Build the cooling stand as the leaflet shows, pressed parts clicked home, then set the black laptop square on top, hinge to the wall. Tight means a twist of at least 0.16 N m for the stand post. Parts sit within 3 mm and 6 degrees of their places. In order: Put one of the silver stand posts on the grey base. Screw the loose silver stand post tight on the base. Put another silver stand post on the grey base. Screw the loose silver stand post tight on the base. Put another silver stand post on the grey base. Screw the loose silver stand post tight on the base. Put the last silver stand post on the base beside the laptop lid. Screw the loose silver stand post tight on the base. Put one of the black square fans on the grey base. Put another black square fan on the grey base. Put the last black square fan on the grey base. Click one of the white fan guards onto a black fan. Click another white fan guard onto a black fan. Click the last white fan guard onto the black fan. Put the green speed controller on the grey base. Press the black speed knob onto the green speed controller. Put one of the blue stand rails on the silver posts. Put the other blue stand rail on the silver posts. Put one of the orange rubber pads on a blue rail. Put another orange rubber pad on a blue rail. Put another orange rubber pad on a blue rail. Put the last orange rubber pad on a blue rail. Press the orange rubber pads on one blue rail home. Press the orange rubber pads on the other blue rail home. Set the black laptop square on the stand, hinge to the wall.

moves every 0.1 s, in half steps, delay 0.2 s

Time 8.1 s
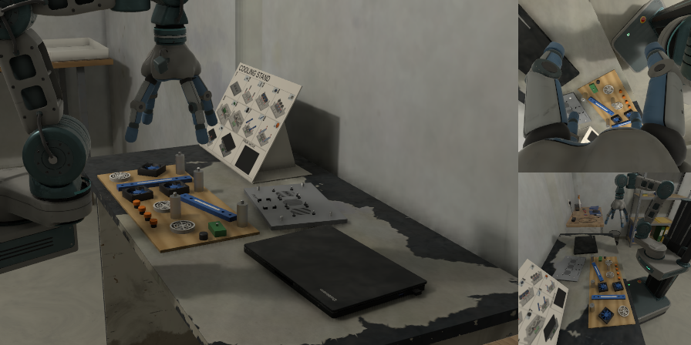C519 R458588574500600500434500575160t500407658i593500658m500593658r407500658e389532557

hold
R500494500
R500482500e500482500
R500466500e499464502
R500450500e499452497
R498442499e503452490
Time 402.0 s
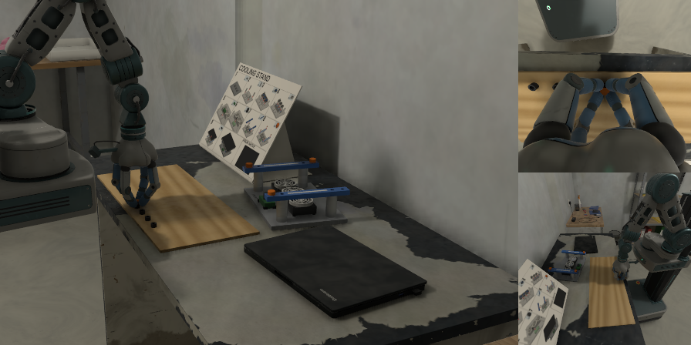C519 R423656653500600500532500595013t500484656i516500657m500516657r484500657e399524642

R518418497500502500500
R539404496
R578424492500504500500
R613458488499506502500
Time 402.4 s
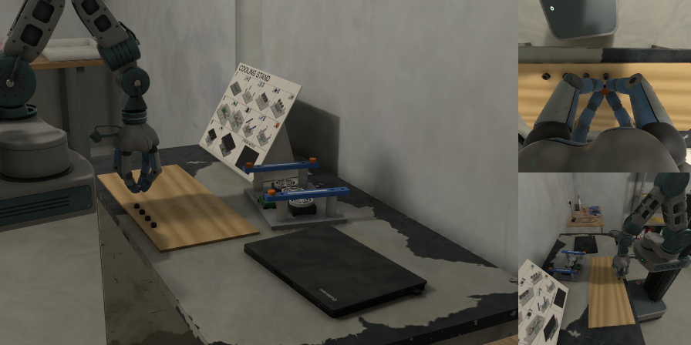C519 R427641653500600500533500595013t500484656i516500657m500516657r484500657e390516638

R633486484499506502500
R635496485500506500500e590532506
R633498484500506500500
R631496484501506498500
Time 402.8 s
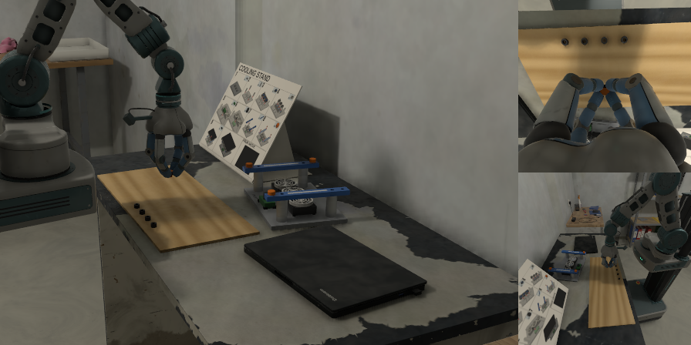C519 R452635650499600500536501593013t500484656i516500657m500516657r484500657e404519638

R635498485501506498500
R635498485501506498500
R633498484501506498500
R633498484501506498500
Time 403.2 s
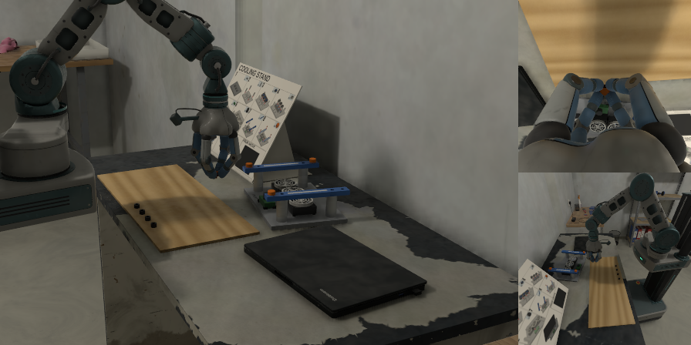C519 R480635647499600500540501591013t500484656i516500657m500516657r484500657e424526639

R633498484501506498500
R633498486501506498500
R633500486501506498500
R633498486501506498500e598564483
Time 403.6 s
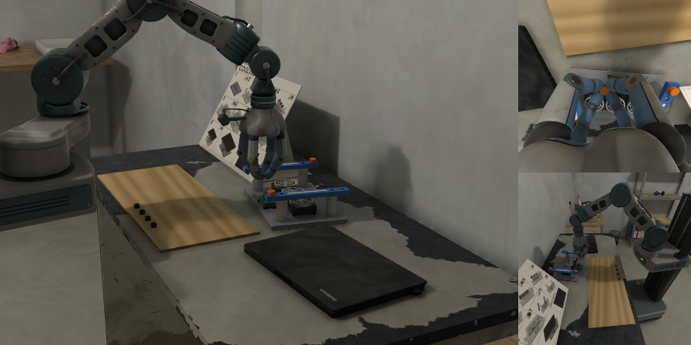C519 R508634644499600499544501590013t500484656i516500657m500516657r484500657e445535637

R631498486503506499500e600570476
R624498486503506499500e598570471
R607498486e585564471
R587500490501504496500
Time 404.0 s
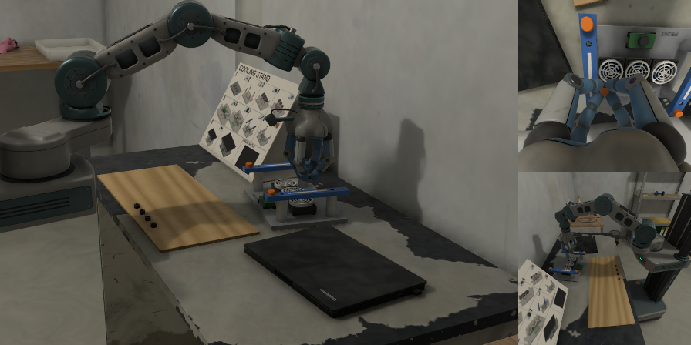C519 R535634641498600500548501588013t500484656i516500657m500516657r484500657e467550633

R558500496
R535500497501502498500
R517498499
hold
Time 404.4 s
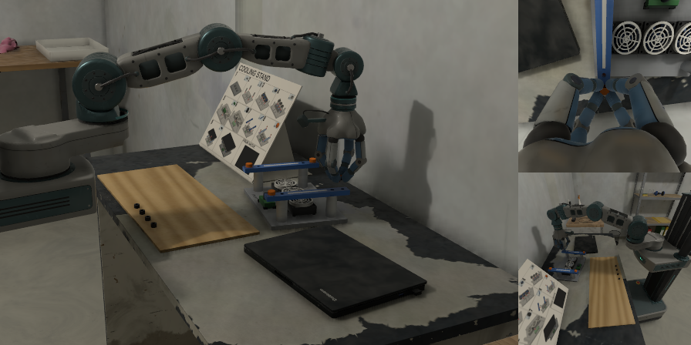C519 R548634639499600500550501587013t500484656i516500657m500516657r484500657e478559628

hold
hold
hold
hold
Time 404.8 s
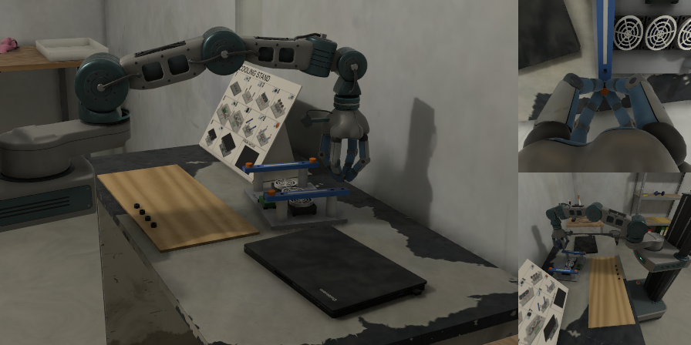C519 R549634639500600500550500587013t500484656i516500657m500516657r484500657e479560628

hold
R500502500
R500508500
R500512500
R500512500
R500512500501500498500
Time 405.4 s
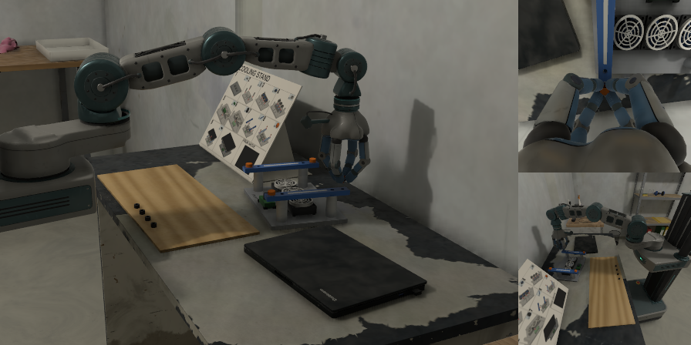C519 R549635639500600500550500587013t500484656i516500657m500516657r484500657e479560628

R500512500
R499512502
R499512502
R500510500
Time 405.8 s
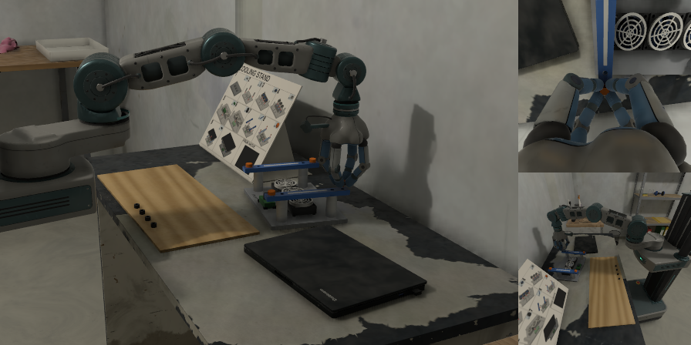C519 R549637639500600500550500587013t500484656i516500657m500516657r484500657e479561628

R500510500t500507496i487500493r514500492
R500512500
R500500500
hold
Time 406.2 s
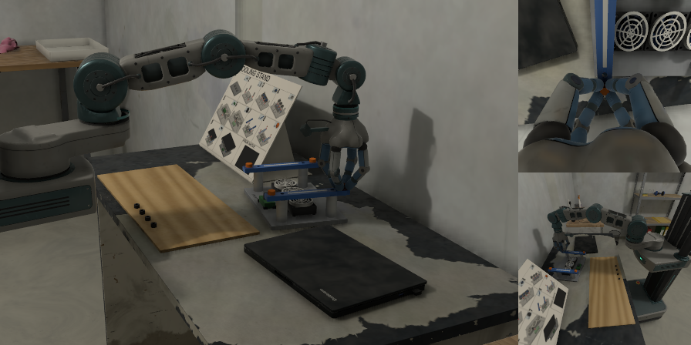C519 R549639640501600500550499587013t500484656i515500657m500516657r484500656e479561628

hold
hold
hold
hold
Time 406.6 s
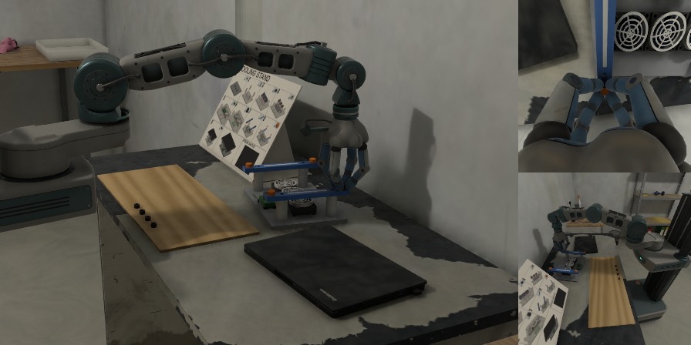C519 R549639640500600500550500587013t500484656i516500657m500516657r484500656e479561628

Rt500506498i489500495m500488494r512500494
Rt500503499i495500498m500495498r505500498
Rt500499500i501500500m500501500r499500500
Rt500497500i503500500m500503500r497500500
Rt500495500i505500500m500505500r496500500
Rt500485500i516500500m500516500r485500500
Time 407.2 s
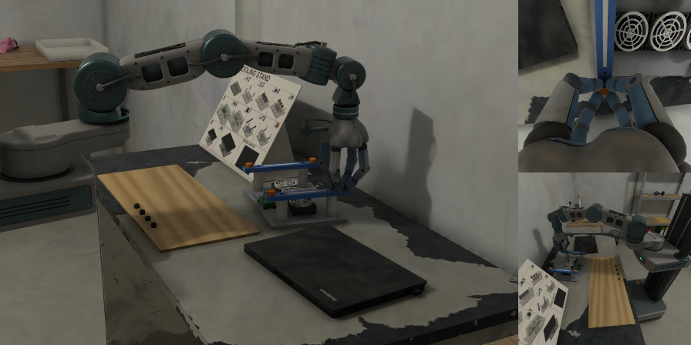C519 R549639639500600500550500587015t500483657i517500657m500517657r482500657e479561628

Rt500474500i532500499m500528500r474500500
Rt500467501i546500497m500535500r466500500
Rt500463500i543500498m500538500r462500500
Rt500462500i537500500m500538500r460500500
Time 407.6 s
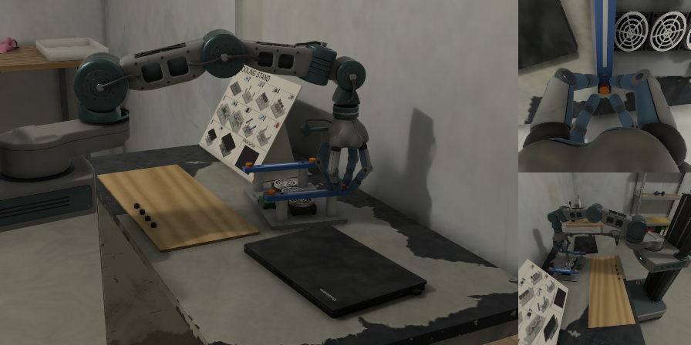C519 R549639640500600500550500587055t500463657i538500657m500537658r464500657e479561628

Rt500468500i528500502m500534500r465500500
Rt500480499
Rm500512499r488500499
Rt500497500
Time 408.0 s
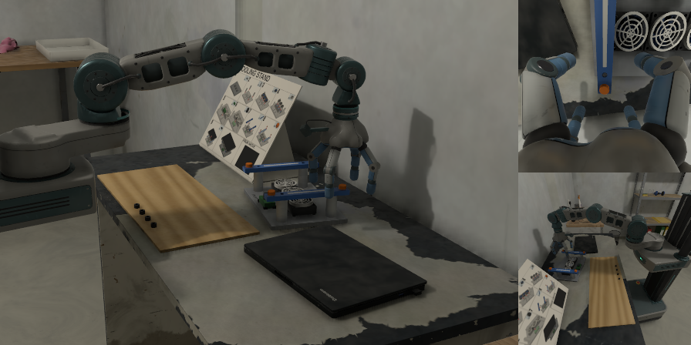C519 R549639640500600500550500587143t500418658i583500657m500580658r420500658e479561628

hold
hold
R501498498
R500486500
R498468499500502500500
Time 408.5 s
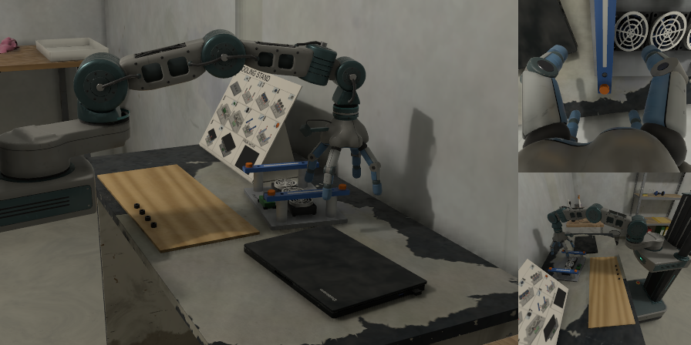C519 R549639639500600500550500587156t500412658i588500658m500587658r413500657e479561628

R477462494500524500500
R450468486499552502500
R430482483499570502500
R428496483499576502500
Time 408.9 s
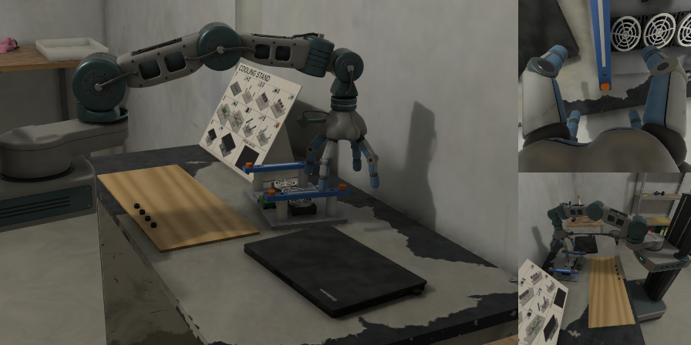C519 R544633638500600500565500576156t500412658i588500658m500587658r413500657e474554629

R437506482499568502500e445472507
R448508485499556502500
R461506490499540502500
R477502494499524502500
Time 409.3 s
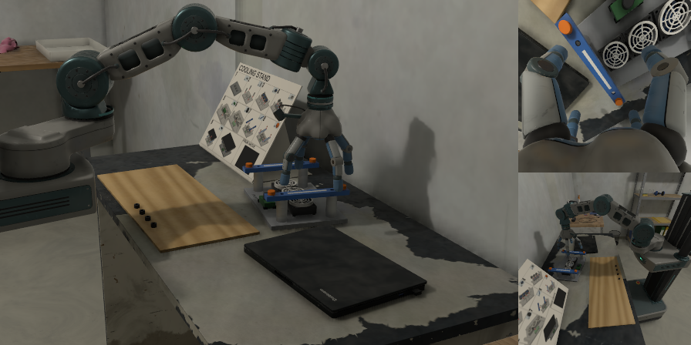C519 R531633635500600500593500537156t500412658i588500658m500587658r413500657e462547631

R489502496500512500500
hold
hold
hold
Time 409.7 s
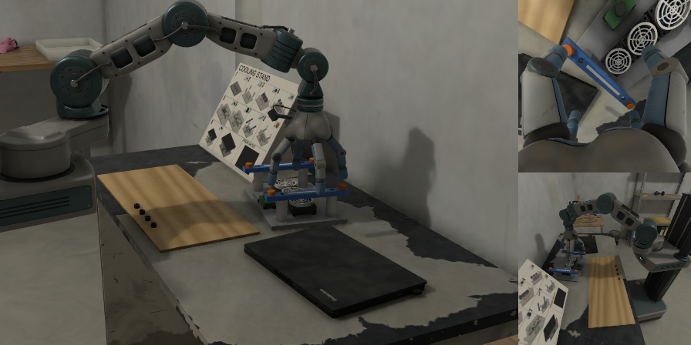C519 R528633634500600500597500525156t500412658i588500658m500587658r413500657e459545631

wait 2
R500506500
R500510500499498502500
R500512500
R500512500498500499500
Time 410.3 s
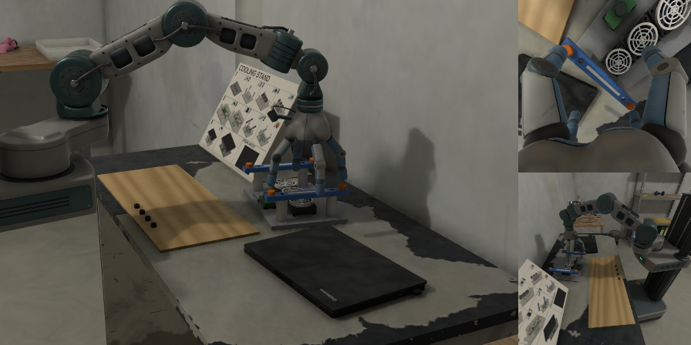C519 R528634634499600500597500526156t500412658i588500658m500587658r413500657e460546631

R500512500
R499512502
R500512500
R500512500
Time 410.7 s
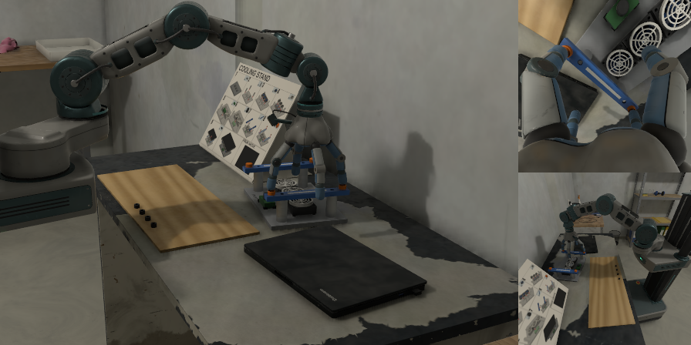C519 R528637634500600499597500526156t500412658i588500658m500587658r413500657e460547631

R500514500
R500516500
Rt500501500
R502502501500500500500
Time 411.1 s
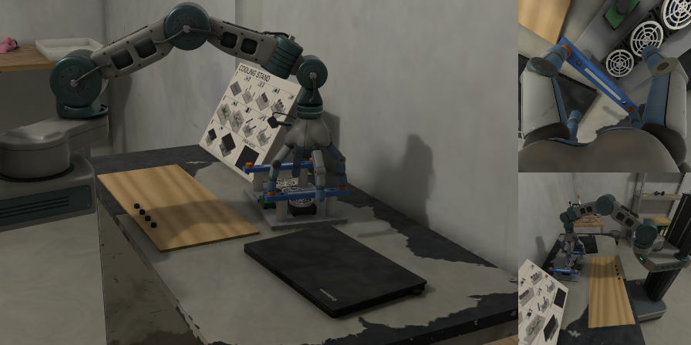C519 R528638634500600499596500526157t500411657i588500658m500587657r413500657e461547631

R500502500t500502500
hold
R500502500
hold
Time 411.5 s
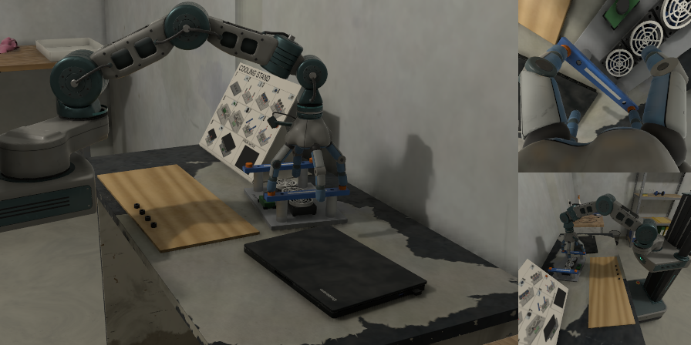C519 R528637634501600499596500526157t500412657i588500658m500588657r413500657e460547631

Rt500501501
Rt500502501
R498494506499500502500
R495478515t500502501
R486472548
R475480591502500501500t500499500
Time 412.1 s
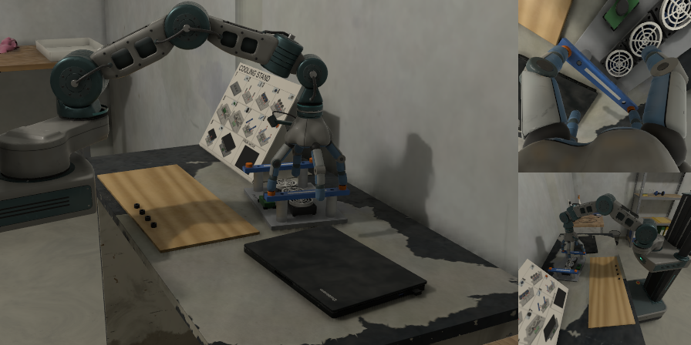C519 R528636635500600499597501526155t500414658i588500658m500588657r413500657e460546632

R467492620
R465500627
R466502626e478514562
R466502624e480520561
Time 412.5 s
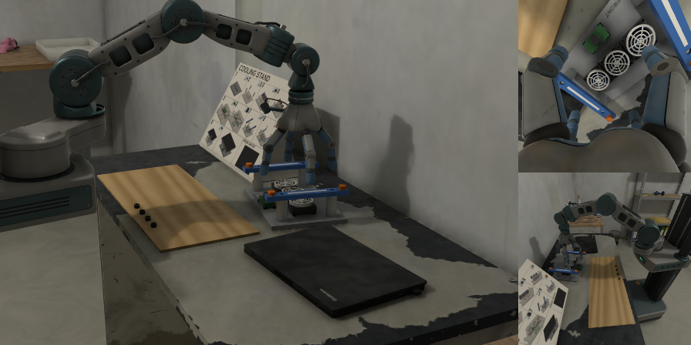C519 R522633657499600500597501526156t500413658i588500658m500588657r413500657e455545642

R470502612
R474502593
R483500564
R491500541
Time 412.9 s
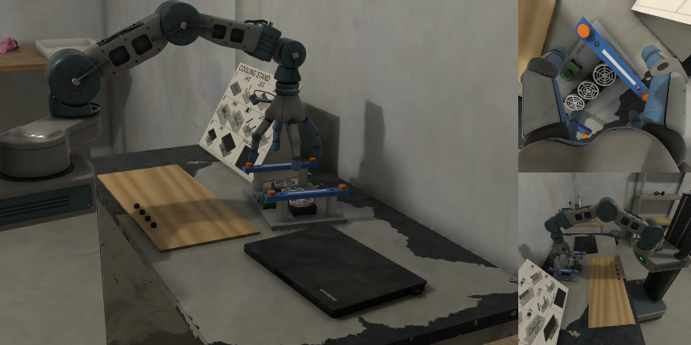C519 R515633680499600499597501526156t500413658i588500658m500588657r413500657e452548654

R495500522
hold
hold
hold
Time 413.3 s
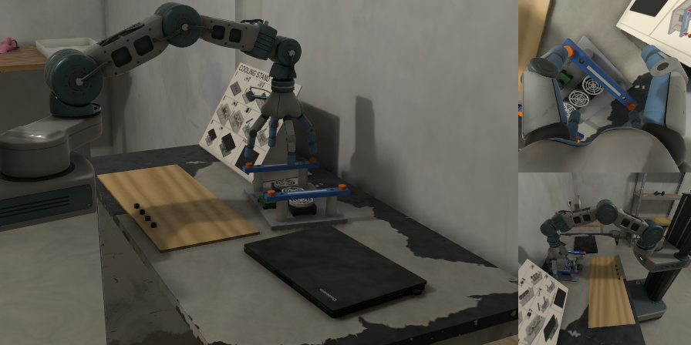C519 R514633686499600500597501526156t500413658i588500658m500588657r413500657e451549656

R500500500
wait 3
R500506500
R500510500
R500512500
R500512500
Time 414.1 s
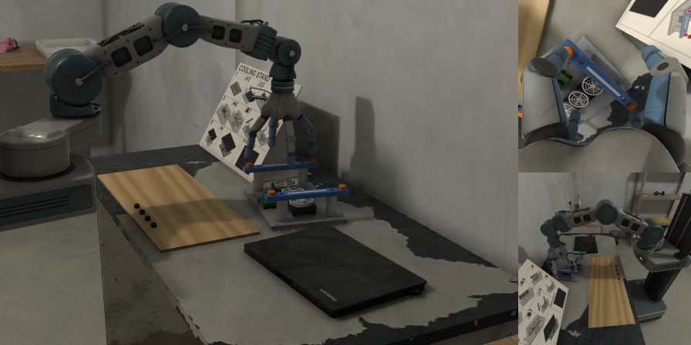C519 R514634686499600500597501526156t500413658i588500658m500588657r413500657e452550656

R500512500
R500512500
R500512500
R501512498
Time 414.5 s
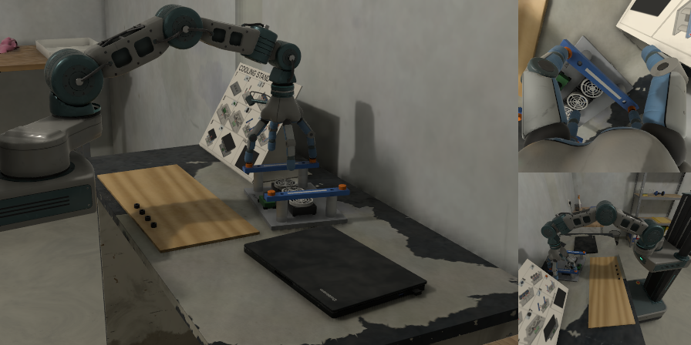C519 R514637686499600500597501526156t500413658i588500658m500588657r413500657e452551657

R500516500
R500518500
hold
R500500500t500501500
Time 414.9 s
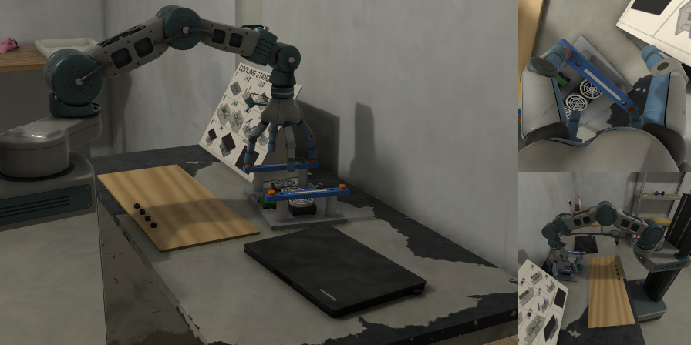C519 R514638686500600500597500526157t500412657i588500658m500588657r413500657e452551657

Rm500499501
R500502500500500500500t500501500
hold
hold
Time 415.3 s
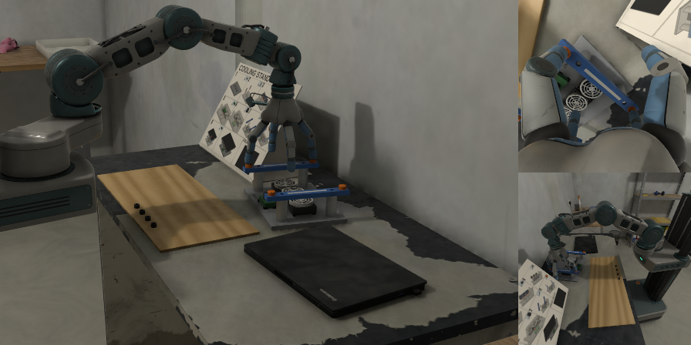C519 R514637686500600500597500526156t500412657i588500658m500588658r413500657e452551657

Rm500499500
R501494498
R501478498e493498496
R492454493
R474434483
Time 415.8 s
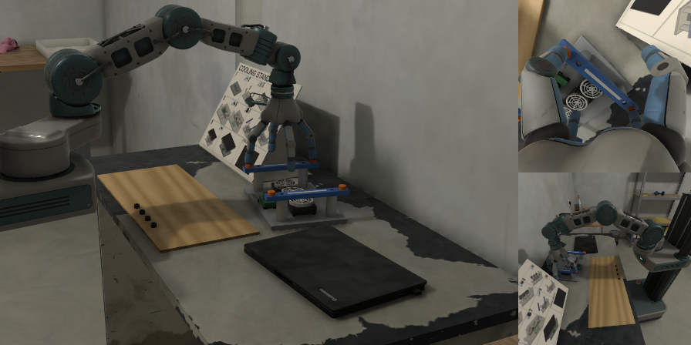C519 R514636686500600500597500526155t500413657i588500658m500587658r413500657e451550656

R456436467m500501500
R436462452
R430486450
R437496454
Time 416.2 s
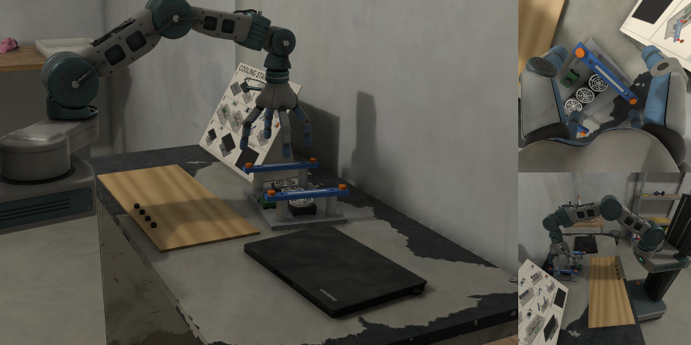C519 R508625681500600501597500526156t500413657i588500658m500587658r413500657e442539653

R452500466
R469500477
R485500489
R496500494
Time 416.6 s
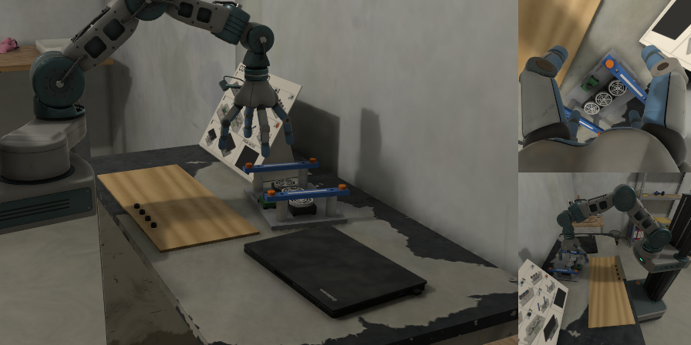C519 R496624673500600501597500526156t500413657i588500658m500588658r413500657e432532649

hold
hold
hold
B501500500
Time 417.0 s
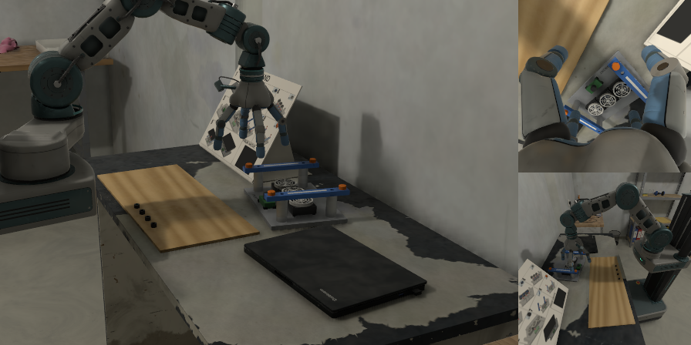C519 R494624672500600500596500526156t500413657i588500658m500588658r413500657e432532649

R500500500 B509500500
B520500500
B527500500
B523500500
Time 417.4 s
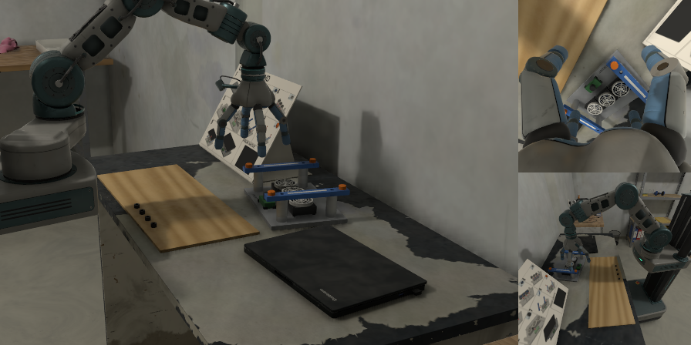C519 R498623674500600500596500526156t500413657i588500658m500588658r413500657e435532651

hold
hold
hold
hold
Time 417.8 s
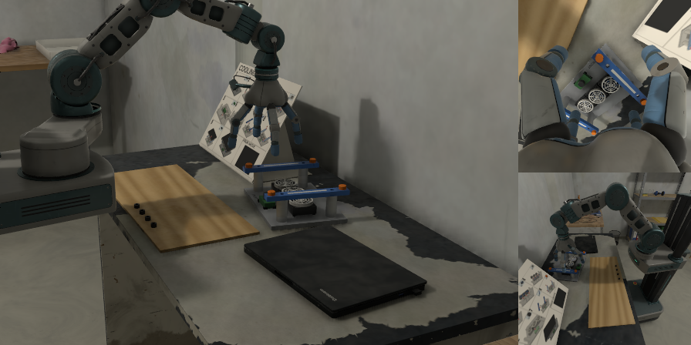C519 R503624677500600500597500526156t500413657i588500658m500588658r413500657e440532654

R513504479499504502500t500497500i502500500m500502500r498500500
R524506451499508502500t500494500i506500500m500506500r494500500
R545512414497512503500m500505500
R557516388496516505500
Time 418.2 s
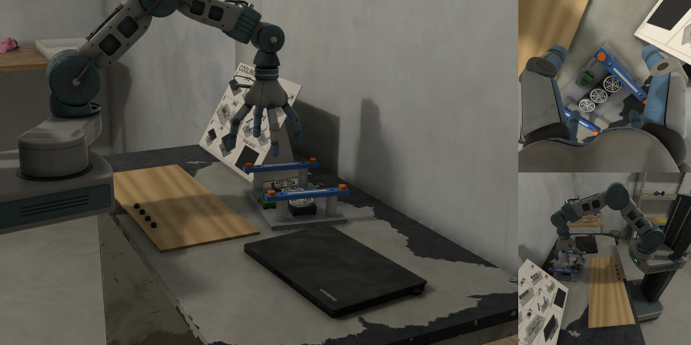C519 R505624673499600500597501524160t500410657i590500658m500590658r410500657e442532652

R564516376496520505500
R565518372496520505500
R565518372496520505500e564532445
R567518370494520504500
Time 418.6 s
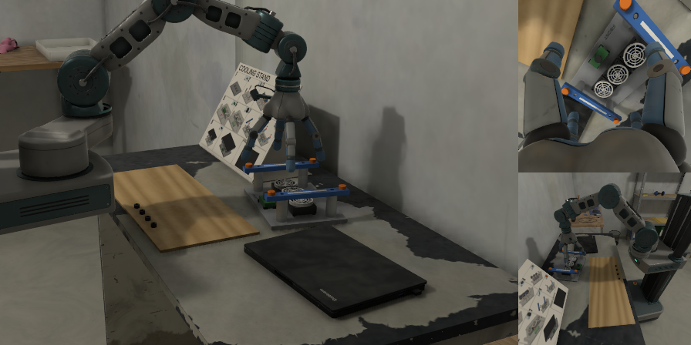C519 R517628648495600498599505511160t500407657i594500658m500594658r407500657e455535642

R565518370494520504500
R565520370494520504500
R565520370494520504500
R565518372495520503500
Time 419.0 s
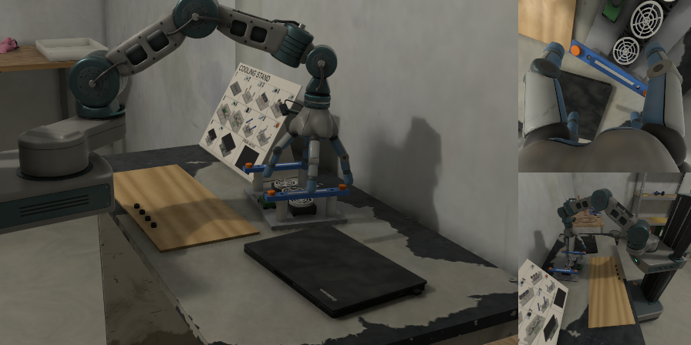C519 R531632621490599495599509496160t500407657i594500658m500593658r407500657e470543630

R565518376493520502500
R562518379493518502500
R552516397495516503500
R542512417496512501500
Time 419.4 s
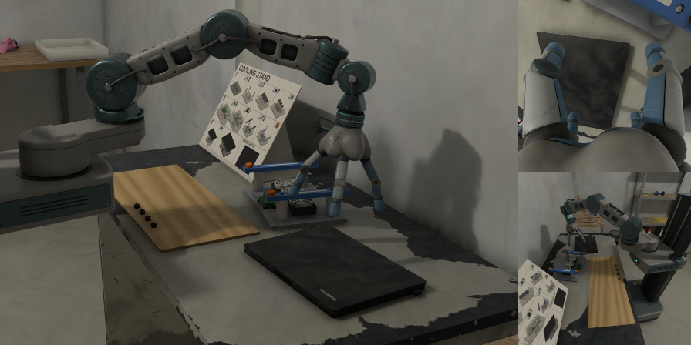C519 R545635595487599493598512482160t500407657i594500658m500593658r407500657e486552614

R529506444496508501500
R517504466
R509502484498502499500
hold
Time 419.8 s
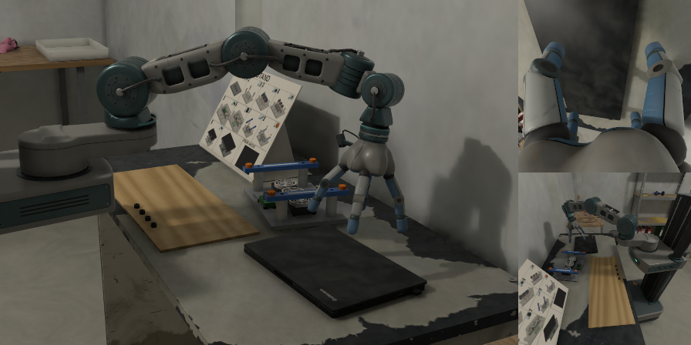C519 R551637582485598491596513475160t500407657i594500658m500593658r407500657e494557603

hold
hold
hold
R500512500
R500526500e503522503
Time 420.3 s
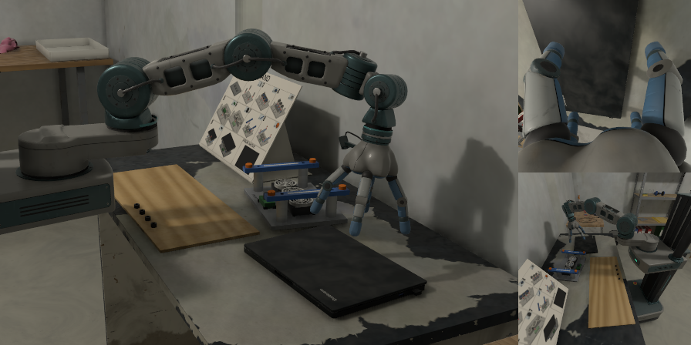C519 R551637581485598491596512475160t500407657i594500658m500593658r407500657e494558603

R501546498
R501560498
R499564496
R501558498501500498500
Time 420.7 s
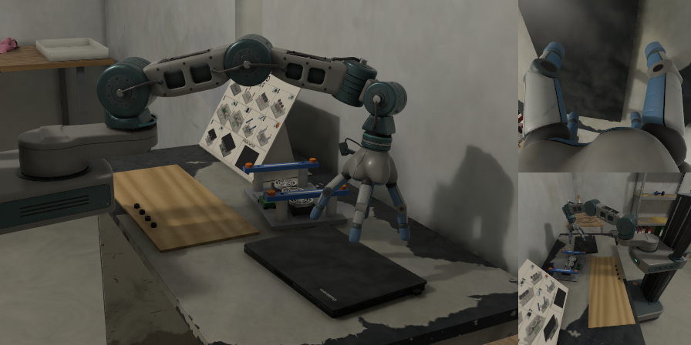C519 R552644581485598491596513475160t500407657i594500658m500593658r407500657e495564603

R500542500
R500526500
R495512496
R490504492
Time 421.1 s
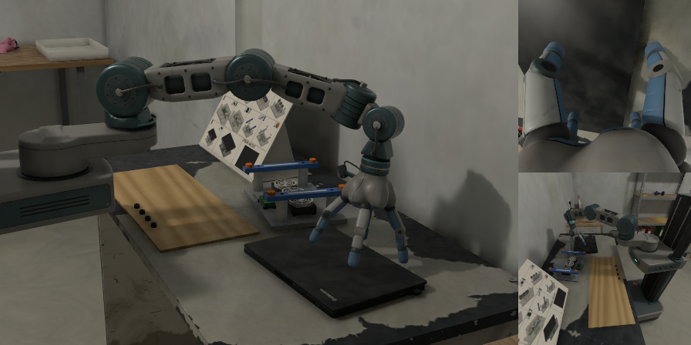C519 R551655581485598491596512475160t500407657i594500658m500593658r407500657e495569603

R478500489
R470498482
R461498477e477480501
R452500472i497500501e475484498
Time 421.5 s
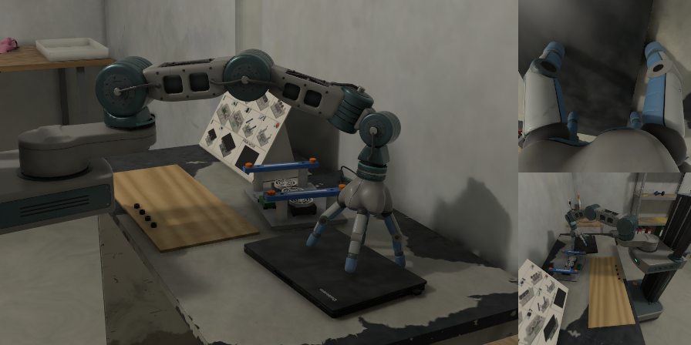C519 R549656579486599491596512475160t500407657i595500657m500594657r407500657e493566603

R445500467
R444500465i494500502m500495502
R447500464i493500502m500493502
R446500466i492500503m500492503
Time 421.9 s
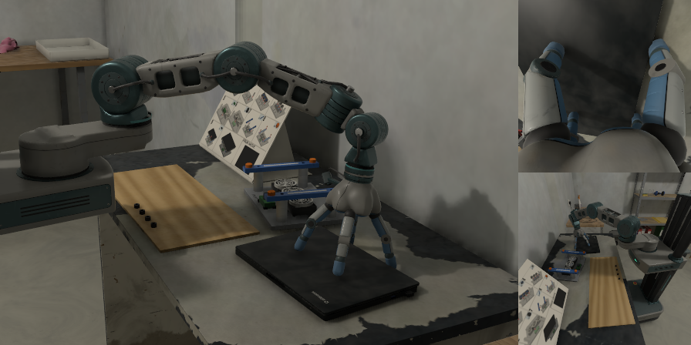C519 R541656575486599491596511475160t500407657i598500656m500598656r407500657e487562603

R444498465i491500503m500492503
R444498465i490500504m500491504
R447500468i490500504m500491504
R451500469i492500503m500491504
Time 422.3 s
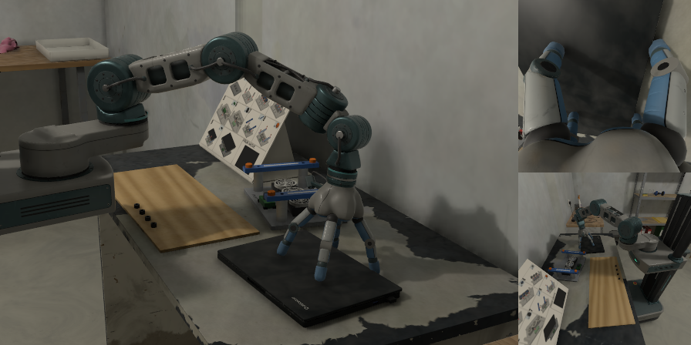C519 R531656569486599491596511476160t500407657i596500656m500597656r407500657e482557601

R449500469m500491504
R447500468
R449500469i492500504m500490504
R449500471e473492491
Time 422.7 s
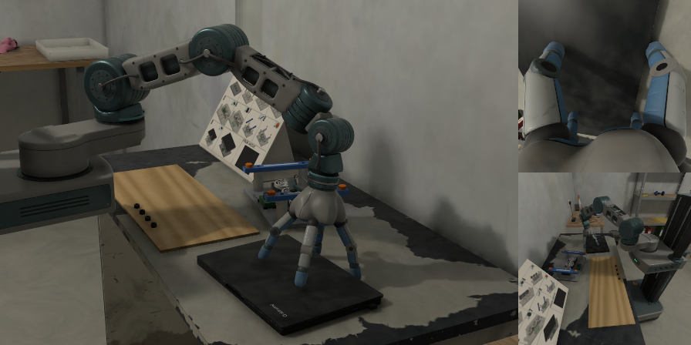C519 R522656563486599491596511475160t500407657i594500657m500595657r407500657e477553598

R449500471
R447502470
R449502469
R449502469m500490503
